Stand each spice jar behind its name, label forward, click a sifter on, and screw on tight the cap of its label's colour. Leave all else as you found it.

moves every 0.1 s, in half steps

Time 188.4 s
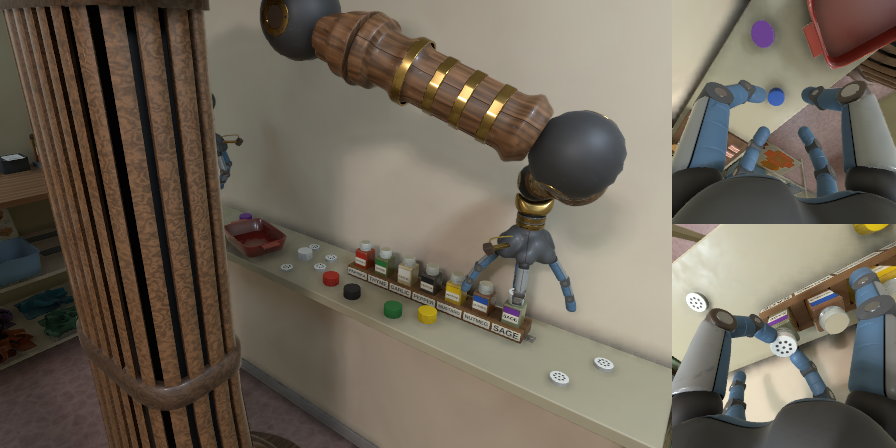C523 R607645483500600501536499593033t500474663i616500677m500526663r383500677e574537391 L388626643500600500577500436075t500547679i547500679m500453679r453500679e314562569

R498500498
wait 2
R498500498t500502499m500497499r501500500
Rt500499500m500499500r499500500
R498494498m500501500r499500500
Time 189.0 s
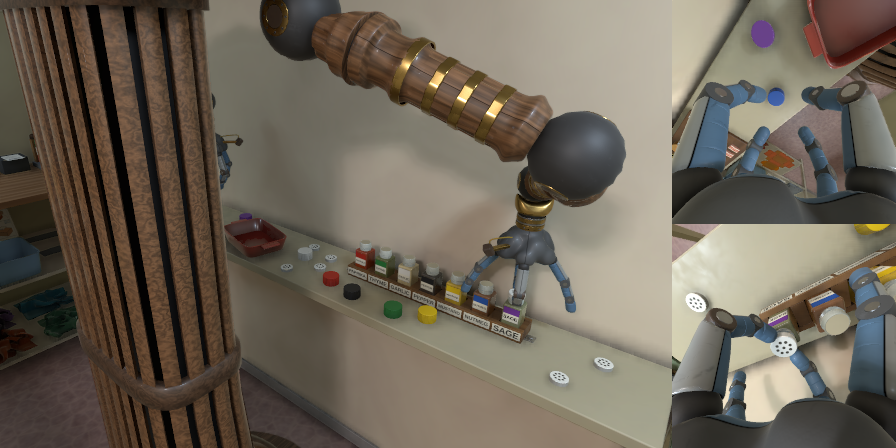C523 R607645483500600501536499593034t500473663i616500677m500527663r383500677e574537390 L388626643500600500577500436075t500547679i547500679m500453679r453500679e314562569

R498488498t500498500m500502500
R498482498t500498500r501500500
R498478500
R500484500i512500493m500501500r488500493
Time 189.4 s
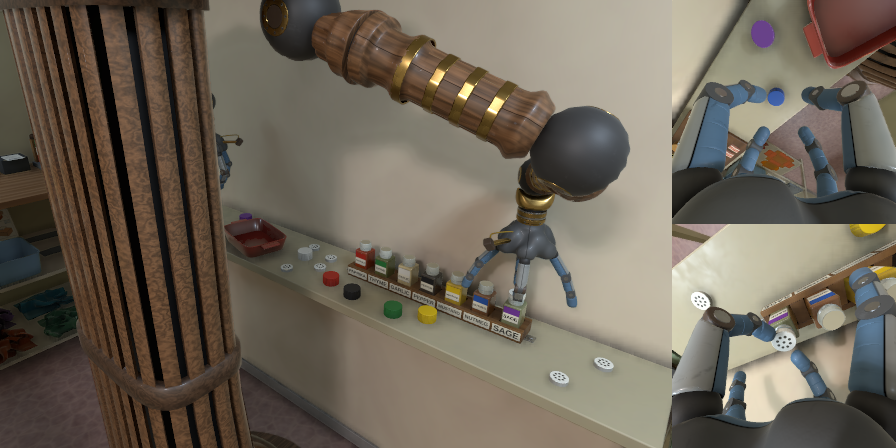C523 R607641483500600501536499593038t500471663i616500677m500529663r383500677e574535390 L388626643500600500577500436075t500547679i547500679m500453679r453500679e314562569

Ri517500491r483500490
Ri523500486r483500490
Rt500499500i516500489r485500489
R498500498t500503500i512500490m500497500r486500489
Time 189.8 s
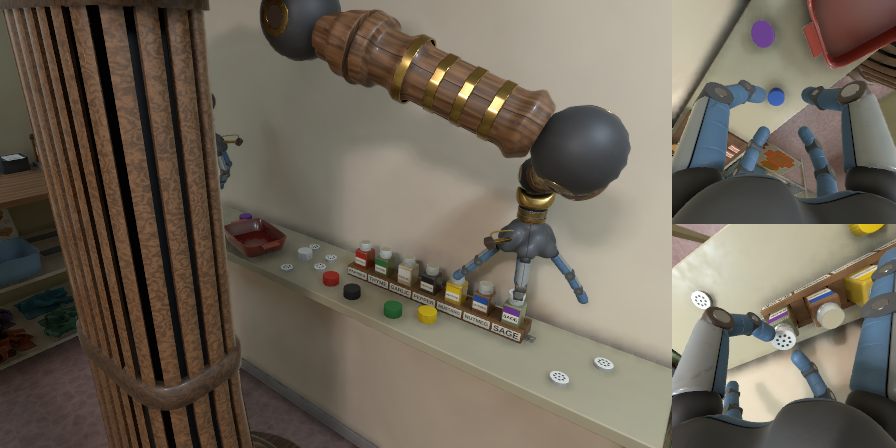C523 R607641483500600501536499593039t500471663i640500663m500529663r362500664e574535390 L388626643500600500577500436075t500547679i547500679m500453679r453500679e314562569

Rt500505500m500495500
R498502498t500505500m500495500
Rt500505500m500494500
Rt500505500m500494500
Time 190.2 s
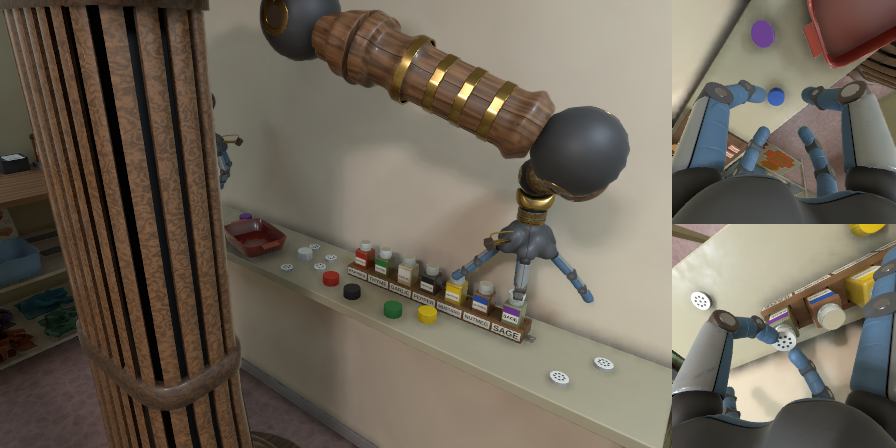C523 R607641483500600501536499593026t500477663i642500661m500523663r355500658e574535390 L388626643500600500577500436075t500547679i547500679m500453679r453500679e314562569

Rt500505500m500494499
Rt500505500m500494499
Rt500505500m500495500
R498500500t500505500i504500496m500495500
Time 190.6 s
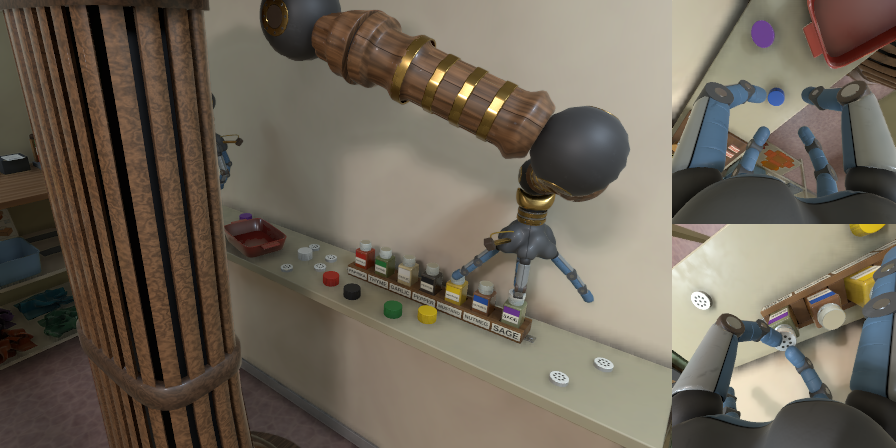C523 R607641483500600501536499593013t500484663i642500661m500516663r355500658e574535390 L388626643500600500577500436075t500547679i547500679m500453679r453500679e314562569

Rt500505500m500495500
R498500498t500505500m500495500
R498504498t500505500m500495500
R498510498t500505500m500495500
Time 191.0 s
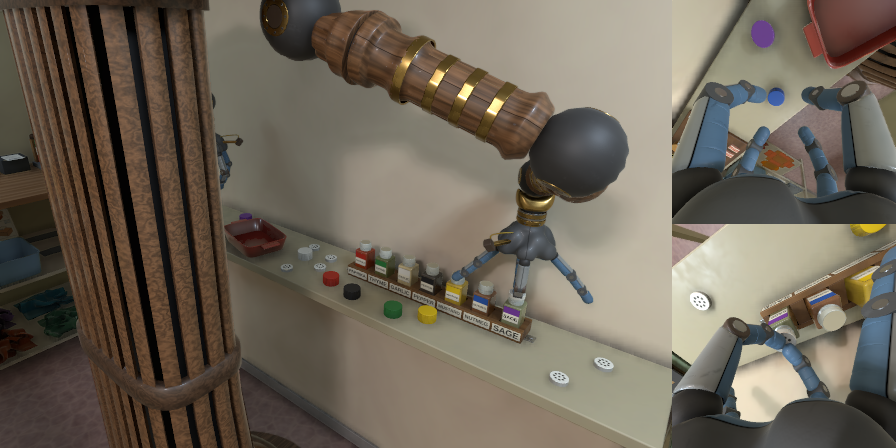C523 R607642483500600501536499593000t500491663i641500662m500510663r355500658e574536390 L388626643500600500577500436075t500547679i547500679m500453679r453500679e314562569

R498518500t500503500m500497500
R498528498t500507494i503500497m500488491r503500503e504510513
R499534496t500514488i499500500m501477480r506500505
R499536496t500519482i496500503m501470470r508500506
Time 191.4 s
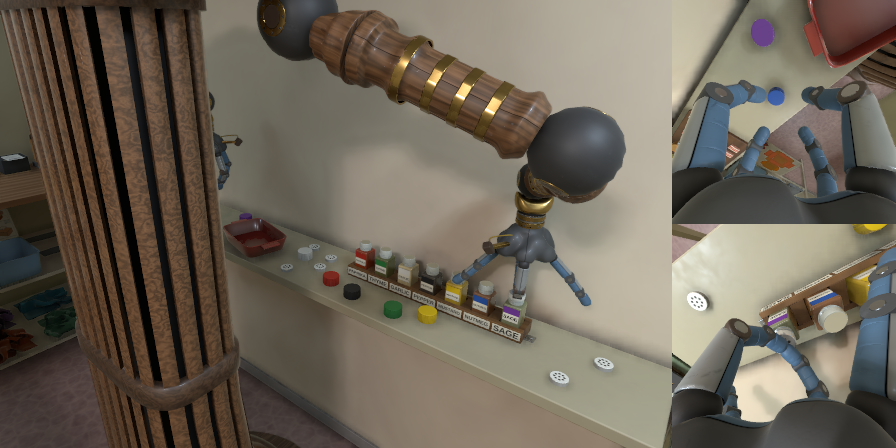C523 R607644483501600501536499593000t500494658i637500665m499507658r359500661e575536391 L387626643500600500577500436075t500547679i547500679m500453679r453500679e314563569

Rt500519484i495500504m501470472r508500506
R499532496t500518486i496500503m501472474r508500506
Rt500497505i512500490m501503505r492500494
Rt500499505m501500505
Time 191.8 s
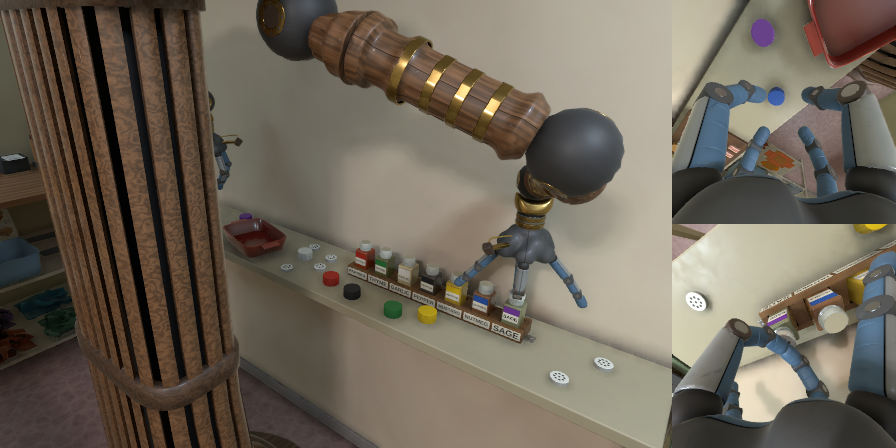C523 R607644483501600501536498593000t500494657i637500665m499507657r360500662e574537391 L388626643500600500577500436075t500547679i547500679m500453679r453500679e314563570

R499528496t500491506i509500493m501508506
R499516496t500486506i505500496m501513506
R499504496t500481506i505500496m501521506
R499490496t500476507m501528507r499500499
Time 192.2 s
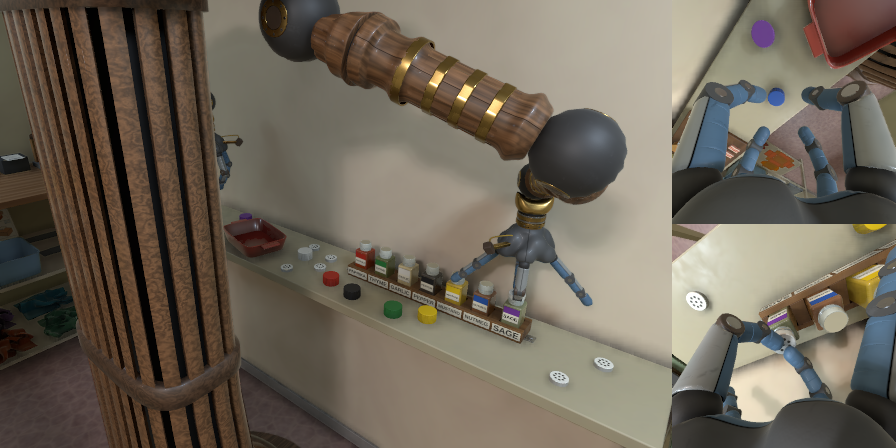C523 R607643483500600501536499593017t500482659i644500659m500518659r355500658e574536391 L388626643500600500577500436075t500547679i547500679m500453679r453500679e314563569

R497484496t500477506m500527506
R497486496t500485503i502500498m500518503
Rt500498500m500501500
Rt500505499m500493499
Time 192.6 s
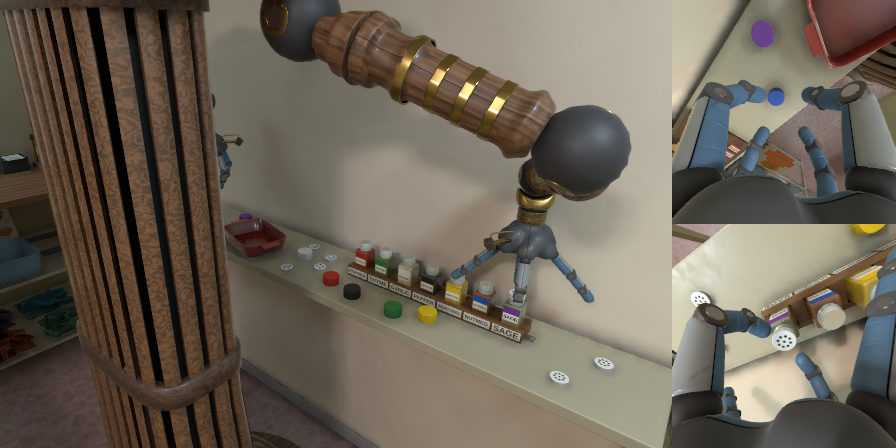C523 R607641483500600501536499593052t500465663i644500660m500537664r354500657e574535390 L388626643500600500577500436075t500547679i547500679m500453679r453500679e314563569

Rt500506499i503500497
hold
R498502500
R498506500t500500501
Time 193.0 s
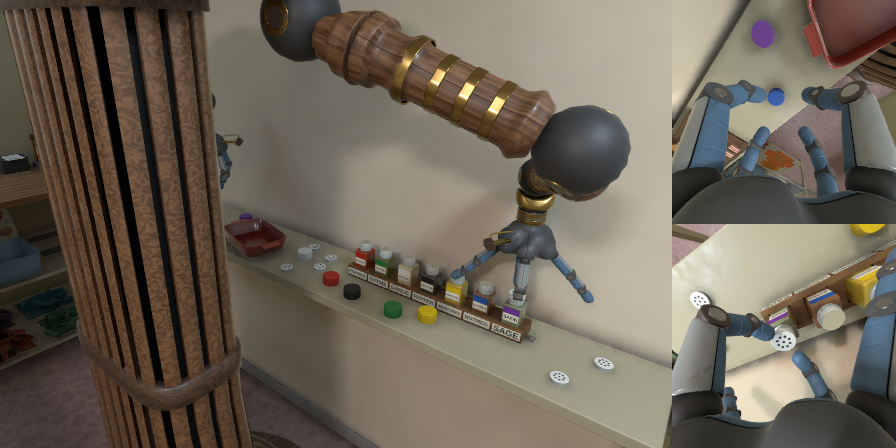C523 R607642483500600501536499593042t500469663i644500660m500531663r354500657e574535390 L388626643500600500577500436075t500547679i547500679m500453679r453500679e314563569

R498510498
R498514498
R498514498t500501499
hold
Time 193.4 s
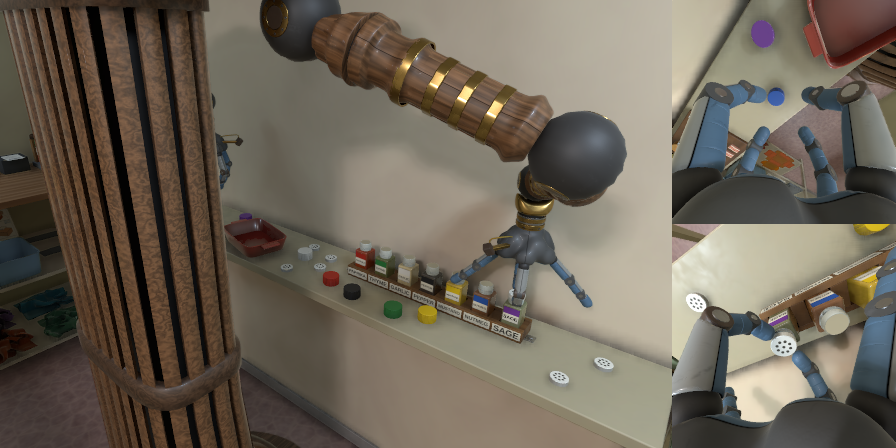C523 R607645483500600501536499593042t500470663i644500660m500531663r354500657e574537390 L388626643500600500577500436075t500547679i547500679m500453679r453500679e314563569

hold
hold
R498500498t500506500i502500498m500495500
R500502498t500511500m500489500
Rt500501499m500497499r501500501
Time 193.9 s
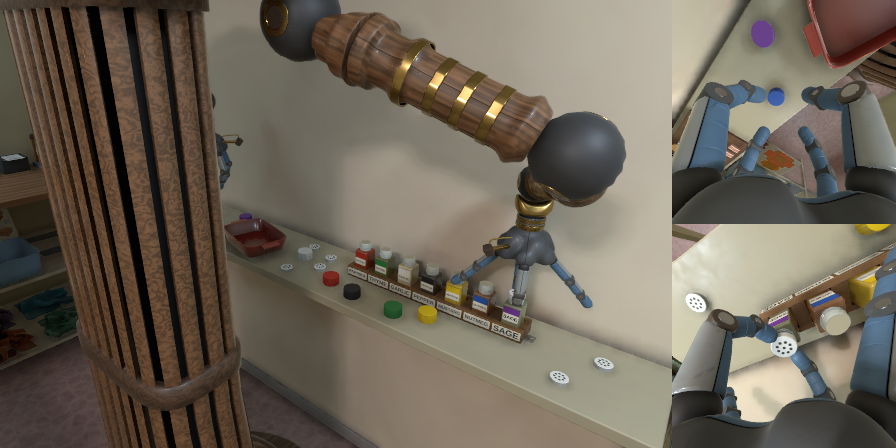C523 R607645483500600501536499593033t500475664i643500660m501527664r354500657e574537390 L388626643500600500577500436075t500547679i547500679m500453679r453500679e314563569

R498500500t500502497i500500499m499494495r505500504
Rt500506494i497500503m499489491r507500506
Rt500509494i494500505m500487491r508500506
R500496498t500509495i493500505m500487493r508500506
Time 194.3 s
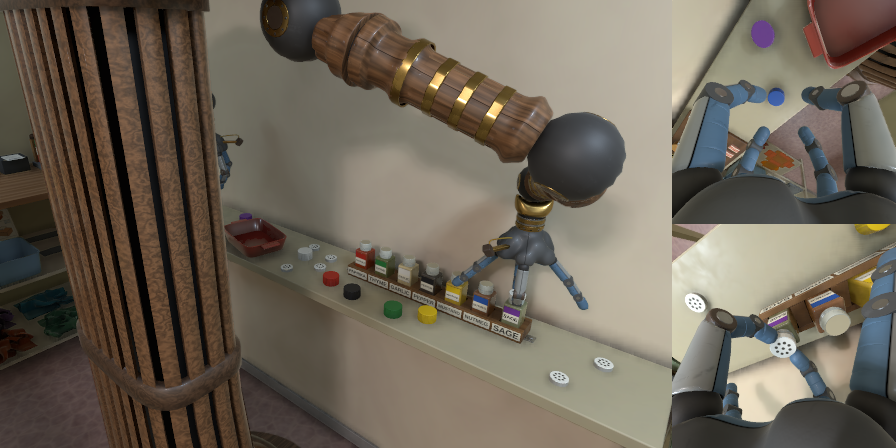C523 R607645483500600501536499593032t500475662i638500665m500526661r362500664e574537391 L388626643500600500577500436075t500547679i547500679m500453679r453500679e314563569

R498492498i493500505r508500506
R498488498i494500504r508500505
R498488498t500509494i493500504m500487492r508500505
R498492498i493500504r508500505
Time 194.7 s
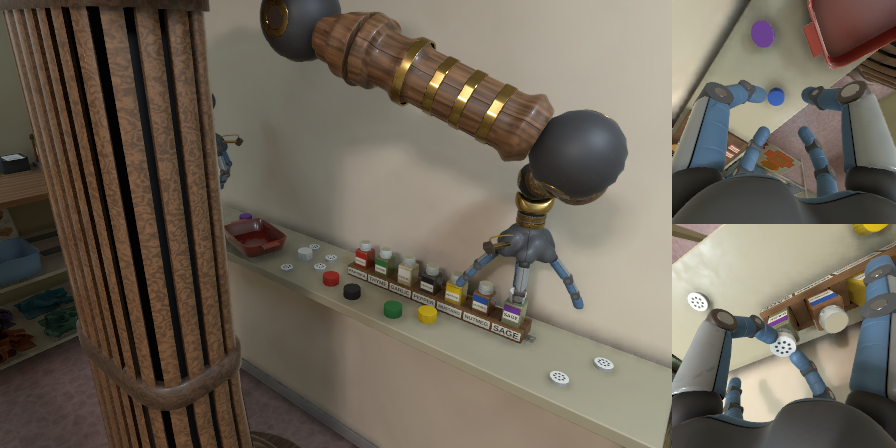C523 R607643483500600501536499593031t500475662i628500671m500526662r372500670e574537390 L388626643500600500577500436075t500547679i547500679m500453679r453500679e314563569

Ri493500504r508500505
R498496500i493500504r509500505
hold
Ri496500502r505500502
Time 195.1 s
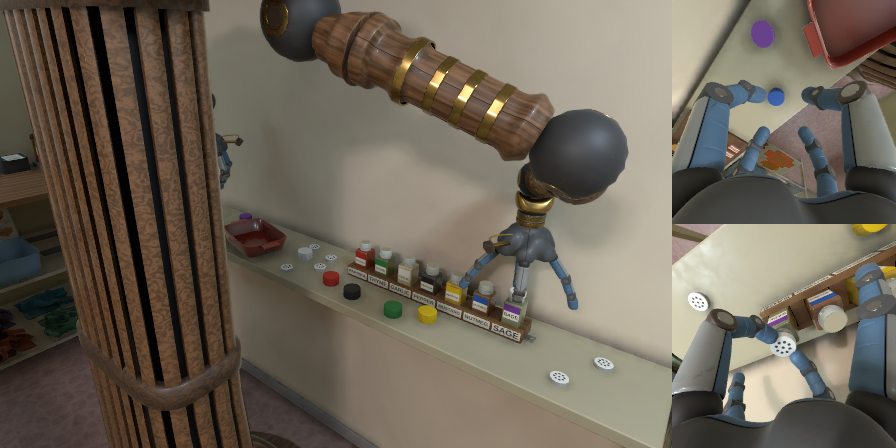C523 R607643483500600501536499593031t500475662i621500675m500526662r382500676e574536390 L388626643500600500577500436075t500547679i547500679m500453679r453500679e314563569

Ri497500501r504500502
hold
Ri497500501
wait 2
R500500498
R500504498
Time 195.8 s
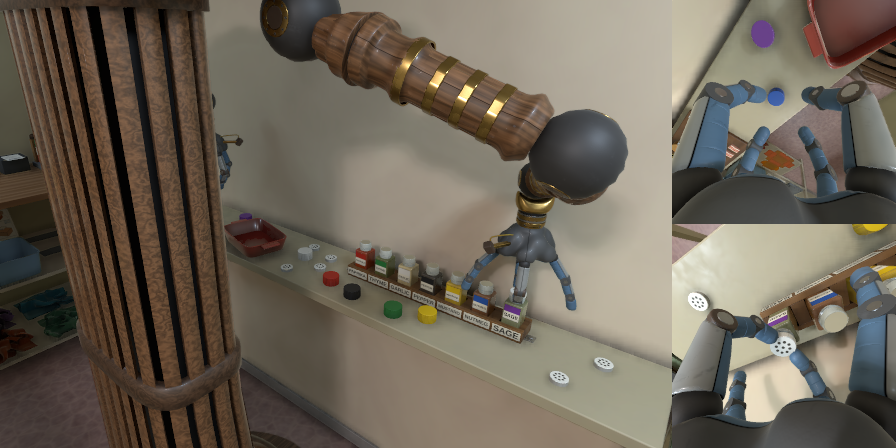C523 R607643483500600501536499593031t500475662i617500677m500526662r384500677e574536390 L388626643500600500577500436075t500547679i547500679m500453679r453500679e314563569

R498506498
R498504500
R498502500
R498500498
hold
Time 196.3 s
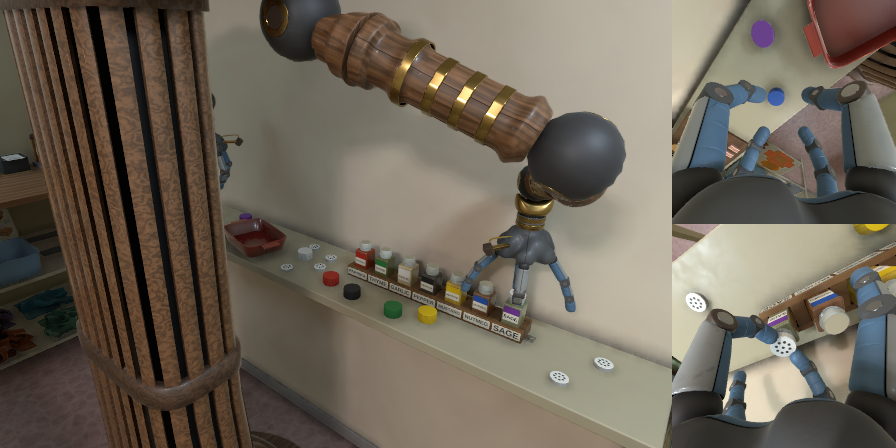C523 R607644483500600501536499593031t500475662i617500677m500526662r384500677e574537390 L388626643500600500577500436075t500547679i547500679m500453679r453500679e314563569

hold
Rt500507496i499500500m500490494
R498498498t500502499m500496498
R498494498t500499500i501500500m500501500
R500492498t500499500i501500500
R502488496t500498499m500502499
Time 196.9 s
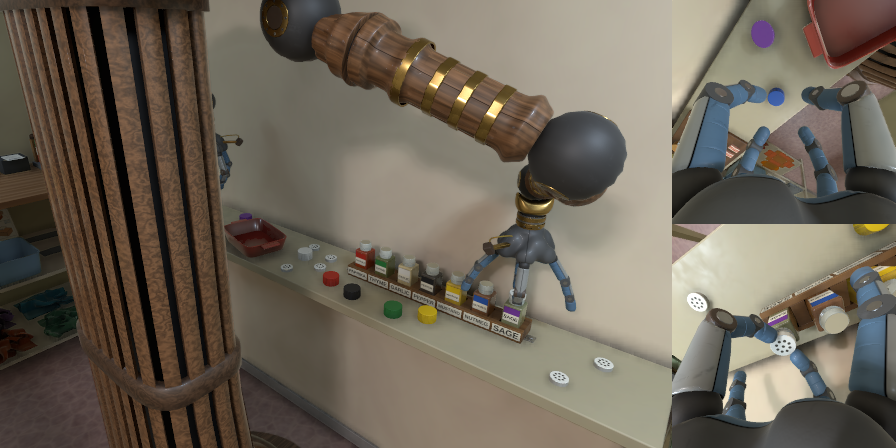C523 R607644483500600501536499593033t500474662i617500677m500527662r384500677e574537390 L388626643500600500577500436075t500547679i547500679m500453679r453500679e314563569

R509484491t500497500m500503500
R525482479t500494500i511500494m500506501r489500494e505480495
R543486465t500494501i517500490r483500491e503476490
R560492451i519500488m500504501r481500489
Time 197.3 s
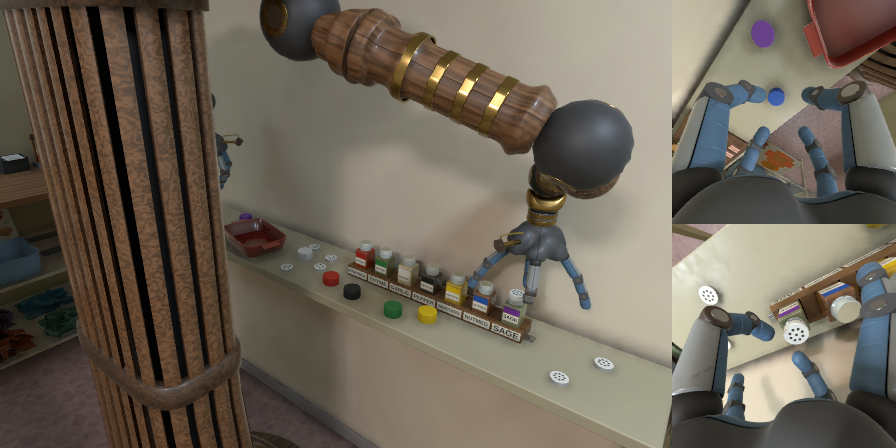C523 R613641478500600501536499593044t500468662i626500672m500532662r375500673e574533388 L388626643500600500577500436075t500547679i547500679m500453679r453500679e314563569

R574498441i517500488r484500489
R579510435r488500491
R579522433i508500494r491500492e502502502
R579538435e504510513
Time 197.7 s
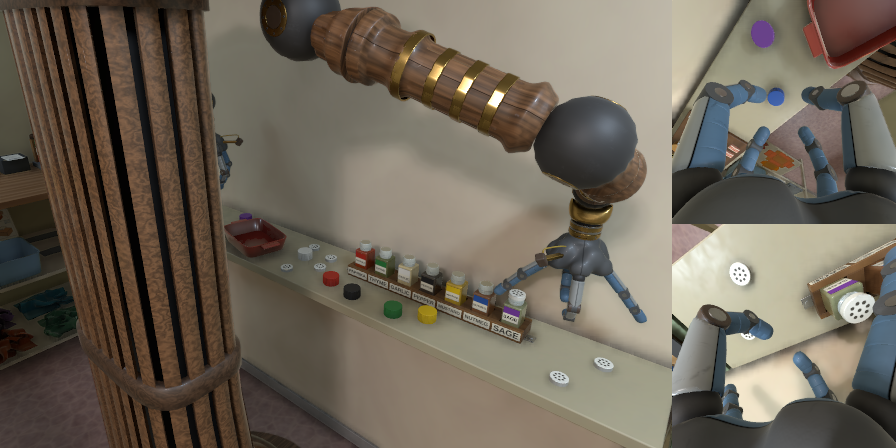C523 R630643464499600501536499593047t500467663i643500660m500533663r357500661e574532386 L388626643500600500577500436075t500547679i547500679m500453679r453500679e314563569

R576552439i502500498r497500497e507522523
R565554448
R549546460i501500499
R527528475
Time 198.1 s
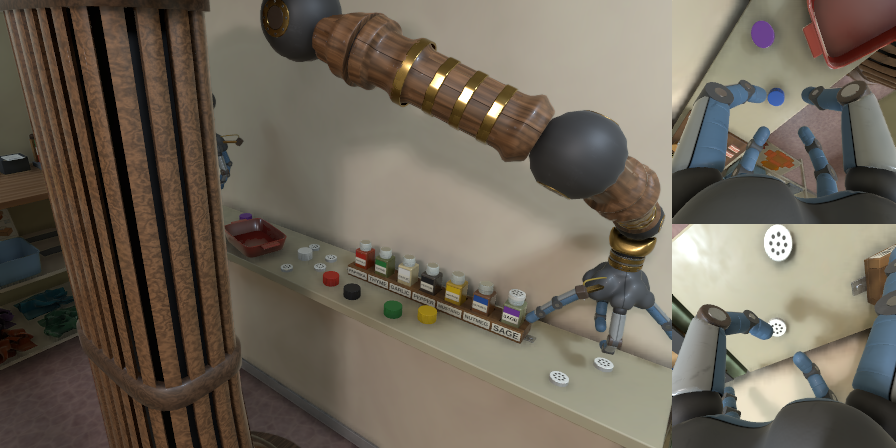C523 R645654453499600501536499593047t500467663i645500658m500533663r355500658e574537391 L388626643500600500577500436075t500547679i547500679m500453679r453500679e314563569

R512514487
hold
hold
hold
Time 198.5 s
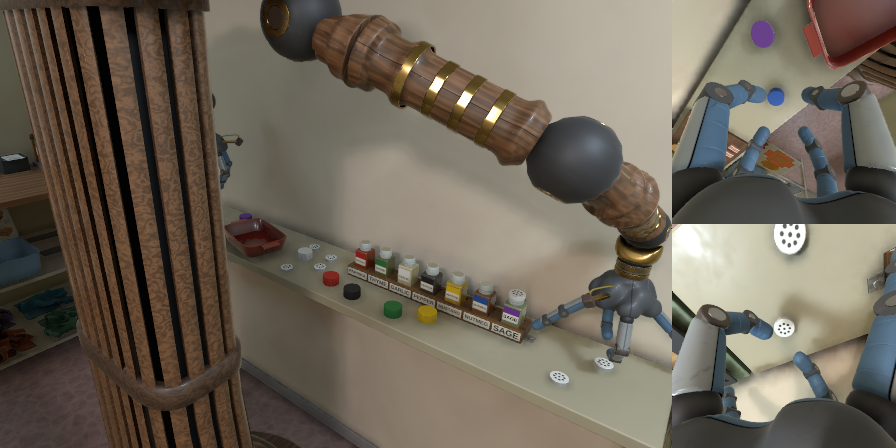C523 R647656451500600501536499593047t500467663i646500657m500533663r355500658e574539392 L388626643500600500577500436075t500547679i547500679m500453679r453500679e314563569

hold
hold
hold
hold
R498506500
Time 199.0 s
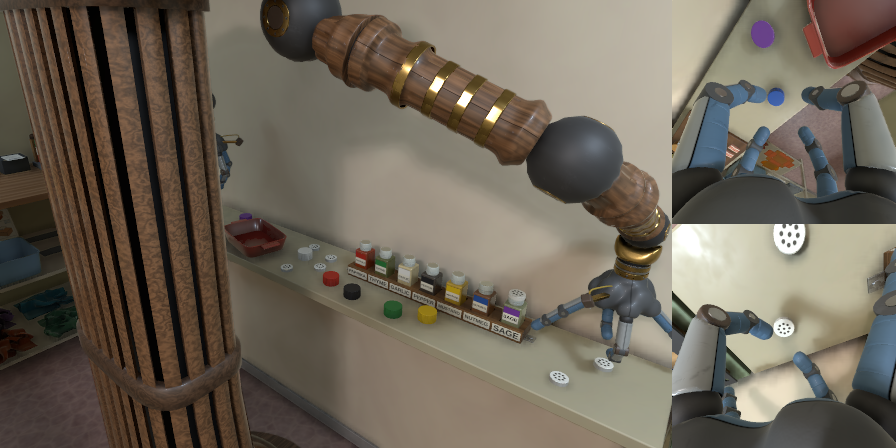C523 R647657451500600501536499593047t500467663i646500657m500533663r355500658e574539392 L388626643500600500577500436075t500547679i547500679m500453679r453500679e314563569

R500516500
R500528502
R500536500
R498542500
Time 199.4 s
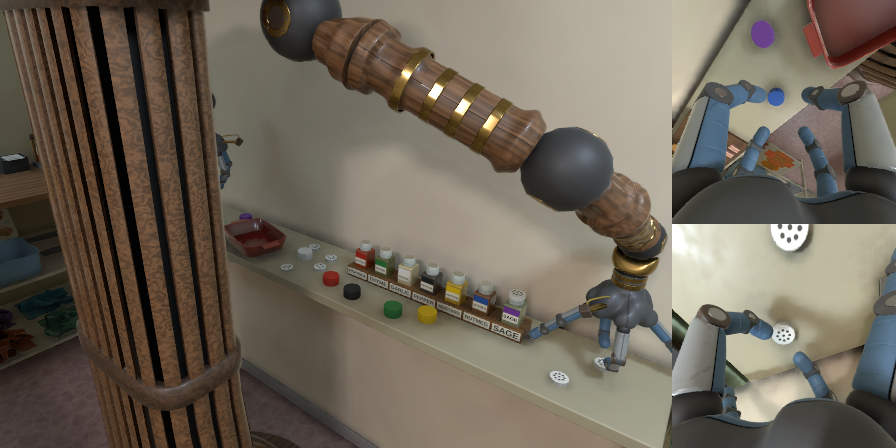C523 R647664452500600501536499593047t500467663i646500657m500533663r355500658e574543395 L388626643500600500577500436075t500547679i547500679m500453679r453500679e314563569

R498540498e503520525
R498530498
R498518500
R498508500
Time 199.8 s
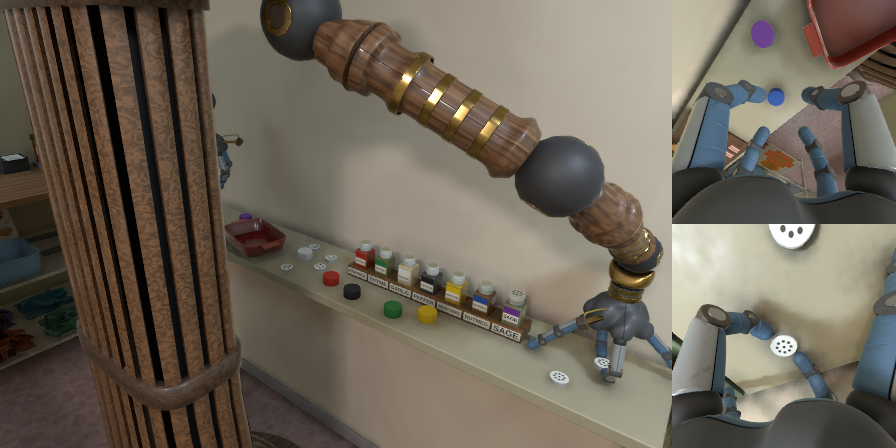C523 R647670452500600501536499593047t500467662i646500657m500533662r355500658e574546398 L388626643500600500577500436075t500547679i547500679m500453679r453500679e314562569

hold
Rt500499501
hold
Rt500502501m500498501
R498500500t500508501m500492501
R498498498t500511501m500489501
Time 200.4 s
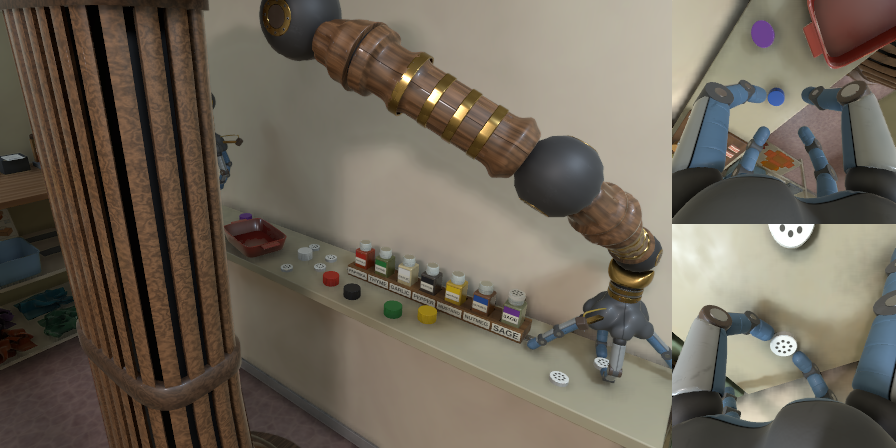C523 R647670452500600501536499593041t500470662i646500657m500530663r355500658e574546399 L388626643500600500577500436075t500547679i547500679m500453679r453500679e314562569

R498498498t500510500m500489500
Rt500500499m500499499
Rt500501497i496500503m500496496r503500503
Rt500503496i493500506m500494494r508500506
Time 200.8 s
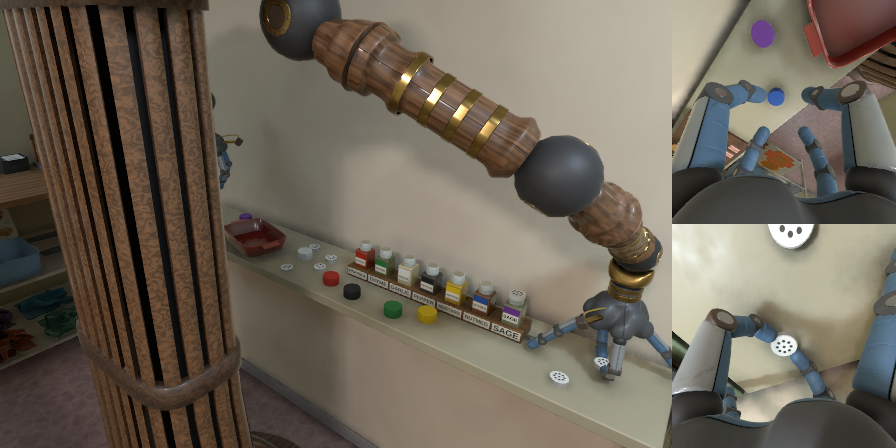C523 R647670452500600501536499593034t500474663i645500658m500527663r355500658e574546398 L388626643500600500577500436075t500547679i547500679m500453679r453500679e314562569

Ri492500506m500494496
Ri492500506r508500506
Ri492500506r508500506
Ri492500506
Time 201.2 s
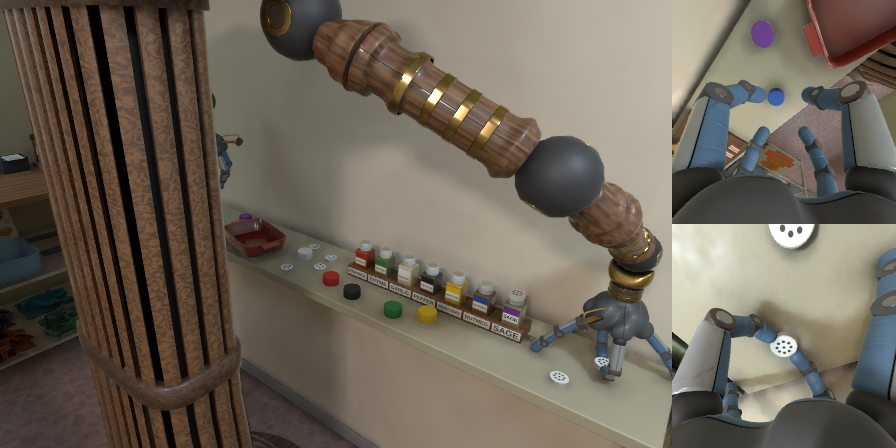C523 R647670452500600501536499593033t500474662i637500664m500526662r362500664e574546398 L388626643500600500577500436075t500547679i547500679m500453679r453500679e314562569

R498498500i492500505r508500505
R498490498i492500505r508500505
R498474498i492500505m500495498r508500505
R498444500i492500505r508500505
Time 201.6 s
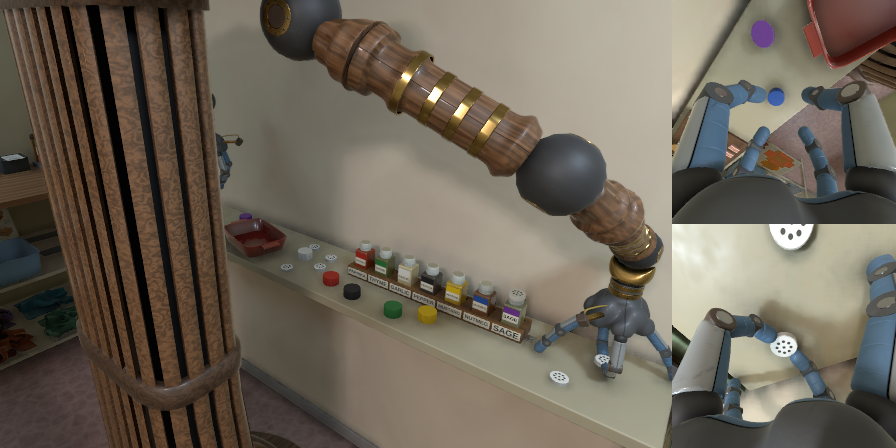C523 R647667452500600501536499593033t500474662i630500669m500526662r370500669e574545397 L388626643500600500577500436075t500547679i547500679m500453679r453500679e314562569

R494414503i492500505r508500505e510450469
R480400512i491500505m500494497r508500504e508440465
R463400526i491500504r508500504e504446466
R438410547500498502500i493500503r507500503e501454472
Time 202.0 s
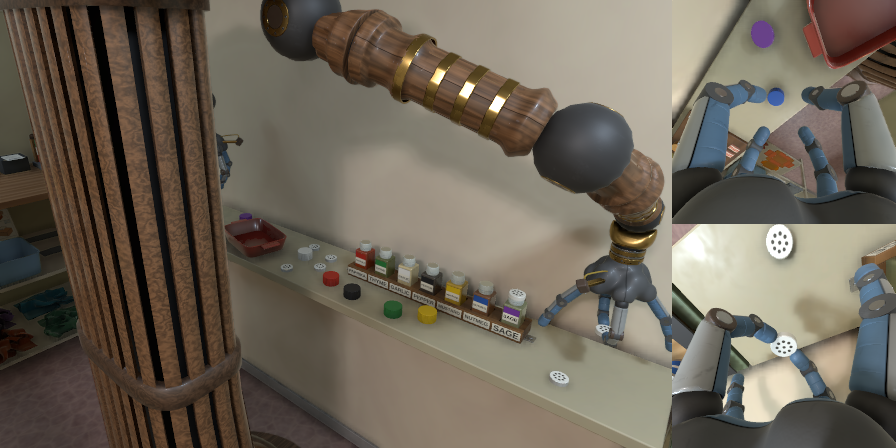C523 R643647455501600501536499593033t500474662i619500675m500526663r380500675e574533388 L388626643500600500577500436075t500547679i547500679m500453679r453500679e314563569

R418426562e502466482
R409456571500498502500e502484496
R404484575e505502509
R402500575e506514517
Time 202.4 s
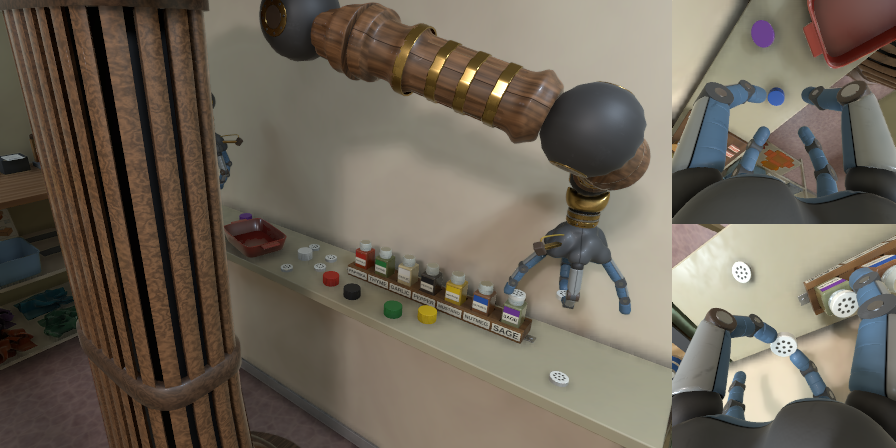C523 R624636470501600500535500594033t500474662i616500677m500526663r384500676e574528386 L388626643500600500577500436075t500547679i547500679m500453679r453500679e314563569

R402502575502498502500e507520523
R404504573e510522530
R407508571500498502500e512526536
R415506564e511526538
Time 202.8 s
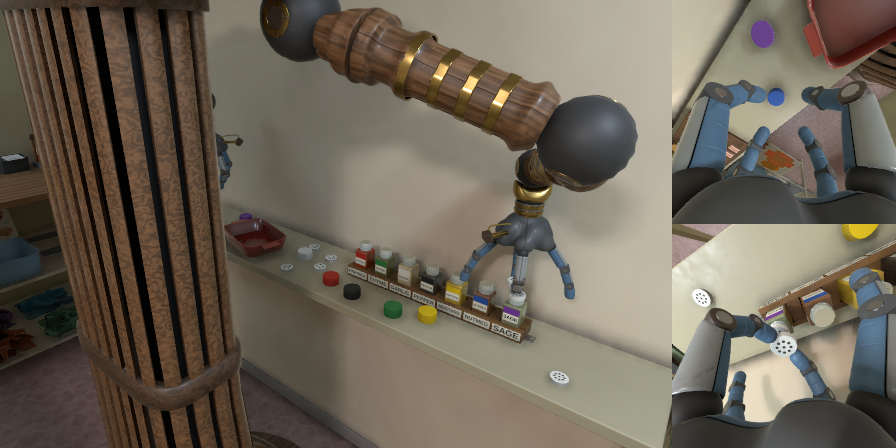C523 R603638487501600500534500594033t500474662i616500677m500526663r384500676e576533391 L388626643500600500577500436075t500547679i547500679m500453679r453500679e314563569

R431506552e510522533
R456504531502498500500
R478502515
R492500503
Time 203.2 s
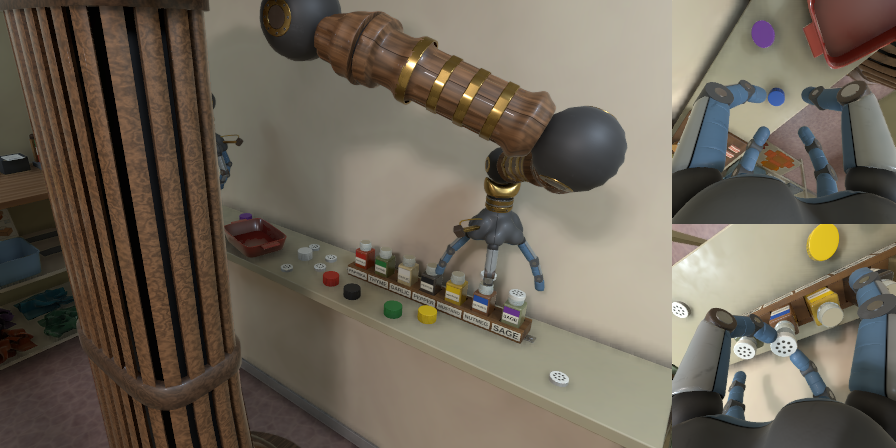C523 R593639495501600501533499594033t500474662i616500677m500526663r384500676e577537396 L388626643500600500577500436075t500547679i547500679m500453679r453500679e314563569

hold
hold
hold
hold
hold
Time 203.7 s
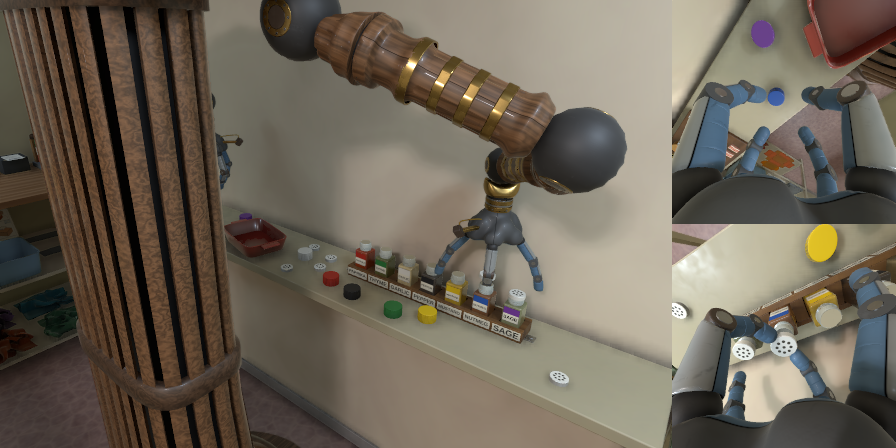C523 R592639495500600501533499594033t500474662i616500677m500526663r384500676e577537396 L388626643500600500577500436075t500547679i547500679m500453679r453500679e314563569

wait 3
R500502498
R500506498
R500512500
R500516500
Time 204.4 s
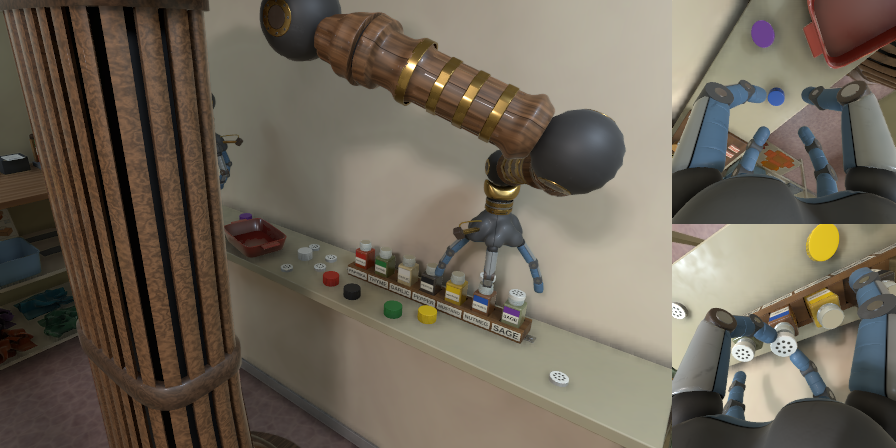C523 R593641495500600501533499594033t500474662i616500677m500526663r384500676e577538396 L388626643500600500577500436075t500547679i547500679m500453679r453500679e314563569

R500516498
R498514498
R498512498
R498508500
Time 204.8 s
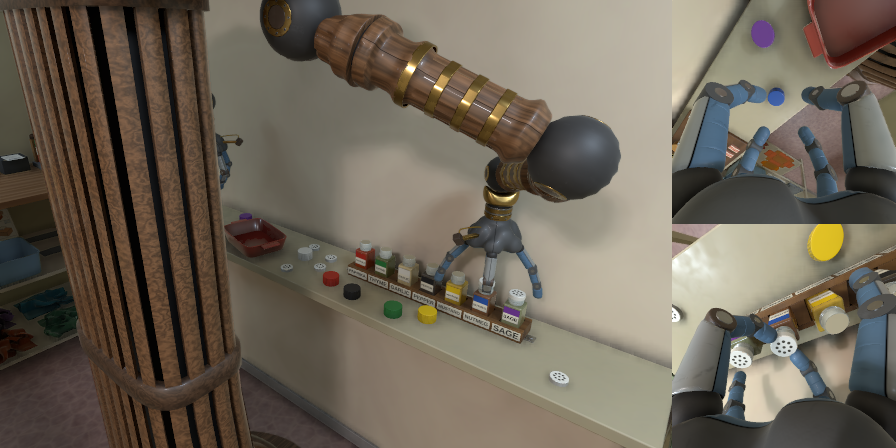C523 R593644495500600501533499594033t500474662i616500677m500526663r384500676e577540397 L388626643500600500577500436075t500547679i547500679m500453679r453500679e314563569

R498504500
hold
hold
R498500498t500503499m500496498
Rt500501499m500499499
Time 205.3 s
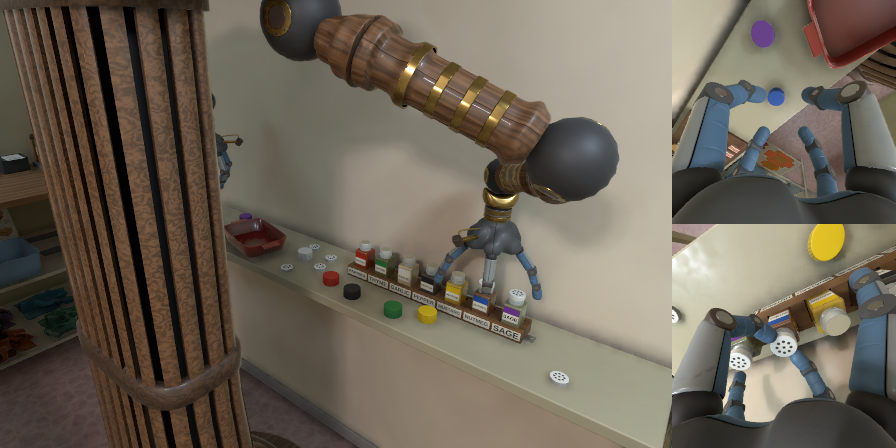C523 R593645495500600501533499594033t500474662i616500677m500526663r384500676e577540397 L388626643500600500577500436075t500547679i547500679m500453679r453500679e314563569

R500494498t500499500m500501500
R500488498t500498500m500501500
R498482498t500498500m500502500
R498478498
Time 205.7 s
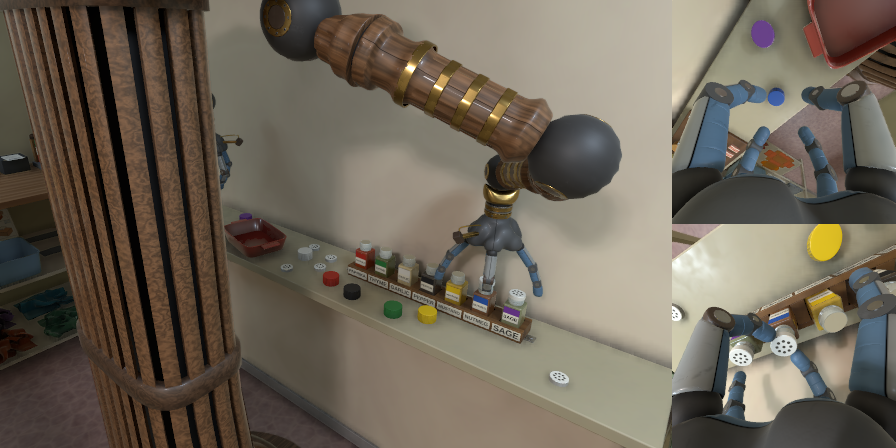C523 R593642495500600501533499594037t500471662i616500677m500528663r384500676e577539397 L388626643500600500577500436075t500547679i547500679m500453679r453500679e314563569

R498484498i502500499r498500499
Ri514500493m500501500r486500493
Rt500499500i517500491r479500489
Ri517500490r483500490
